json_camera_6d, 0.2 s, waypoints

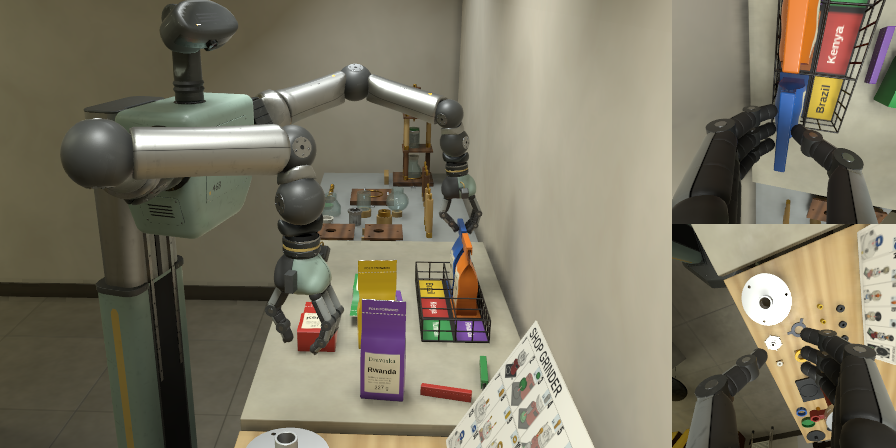R -53 184 1157, 1 95 32, 95 9 -30, 38, tips 0 -29 145, 23 27 146, 0 27 147, -23 27 146. L 343 5 1910, 14 94 31, -99 12 8, 17, tips 0 18 144, 23 -17 147, 0 -17 147, -23 -17 147. Base. Camera 821, -1 -95 -32
{"right": {"position": [-0.053, 0.184, 1.157], "rotation": [0.318, -0.309, 0.896, 0.948, 0.094, -0.304], "gripper": 0.038, "thumb": [0.000, -0.029, 0.145], "index": [0.023, 0.027, 0.146], "middle": [0.000, 0.027, 0.147], "ring": [-0.023, 0.027, 0.146]}, "left": {"position": [0.343, 0.005, 1.910], "rotation": [-0.042, 0.320, -0.947, -0.989, 0.119, 0.084], "gripper": 0.017, "thumb": [0.000, 0.018, 0.144], "index": [0.023, -0.017, 0.147], "middle": [0.000, -0.017, 0.147], "ring": [-0.023, -0.017, 0.147]}, "base": [0.000, 0.000, 0.000]}

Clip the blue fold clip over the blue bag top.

{"right": {"position": [-0.053, 0.184, 1.157], "rotation": [0.318, -0.310, 0.896, 0.948, 0.094, -0.304], "gripper": 0.038, "thumb": [0.000, -0.029, 0.145], "index": [0.023, 0.027, 0.146], "middle": [0.000, 0.027, 0.147], "ring": [-0.023, 0.027, 0.146]}, "left": {"position": [0.343, 0.005, 1.910], "rotation": [-0.042, 0.320, -0.947, -0.989, 0.120, 0.084], "gripper": 0.033, "thumb": [0.000, 0.027, 0.145], "index": [0.023, -0.024, 0.147], "middle": [0.000, -0.024, 0.147], "ring": [-0.023, -0.023, 0.146]}, "base": [0.000, 0.000, 0.000]}
